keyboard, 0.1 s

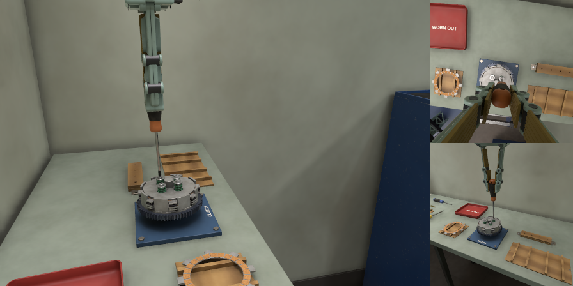R -120 126 657, 0 100 0, -24 0 97, 31. Base. Camera 395, 0 32 95, 100 0 0

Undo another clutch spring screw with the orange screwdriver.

> q9 x9
